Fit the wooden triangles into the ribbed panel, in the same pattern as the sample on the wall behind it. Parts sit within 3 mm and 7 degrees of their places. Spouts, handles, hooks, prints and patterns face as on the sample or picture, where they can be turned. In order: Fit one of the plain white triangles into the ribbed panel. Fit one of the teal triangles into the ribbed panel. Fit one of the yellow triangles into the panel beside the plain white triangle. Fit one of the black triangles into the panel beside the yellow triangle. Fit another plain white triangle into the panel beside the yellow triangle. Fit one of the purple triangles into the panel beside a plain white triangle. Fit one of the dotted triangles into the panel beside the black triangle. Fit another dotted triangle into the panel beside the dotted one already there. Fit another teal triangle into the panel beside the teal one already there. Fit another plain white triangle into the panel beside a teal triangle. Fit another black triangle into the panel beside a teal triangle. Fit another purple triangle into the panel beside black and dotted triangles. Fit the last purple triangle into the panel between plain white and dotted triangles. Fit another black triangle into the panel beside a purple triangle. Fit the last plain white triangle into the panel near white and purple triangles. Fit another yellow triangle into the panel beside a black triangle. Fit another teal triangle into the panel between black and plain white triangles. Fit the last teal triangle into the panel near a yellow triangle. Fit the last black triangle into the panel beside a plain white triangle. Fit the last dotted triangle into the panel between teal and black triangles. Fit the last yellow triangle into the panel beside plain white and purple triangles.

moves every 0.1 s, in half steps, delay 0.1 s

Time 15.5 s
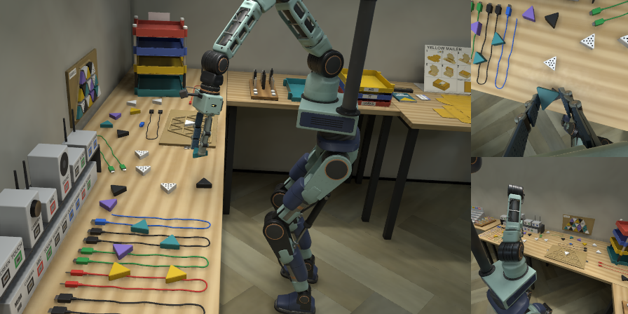C525 R477657600485598486453505588046e535537659

R496502609503500497500
R497500607503498497500
R498498606503498497500
R496498606503500497500
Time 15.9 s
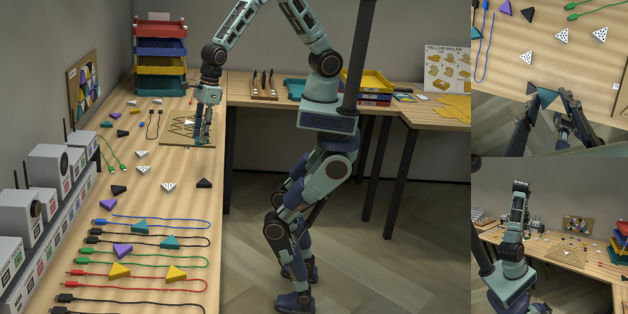C525 R476657624487598488452505588046e537531672

R496498606503500497500
R496496609
R498494609503500500500
R498494606503500500500
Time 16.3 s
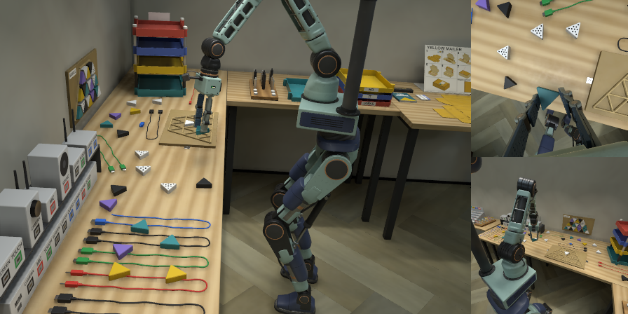C525 R475657648488599489452504588046e539528685

R497494607503500500500
R496492606
R497490605503500500500
R497490607
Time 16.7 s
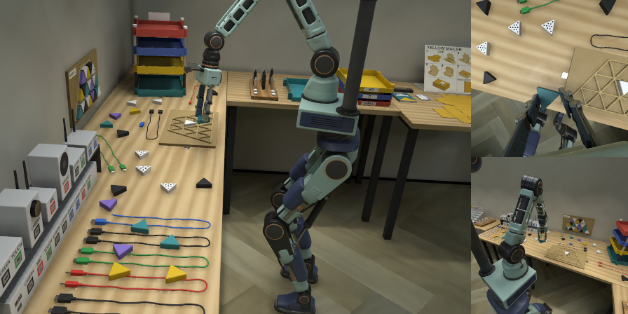C525 R475655672487599490452503587046e544525696

R496490606503498503500
R497492607
R497496607500500503500
R497500607500500503500
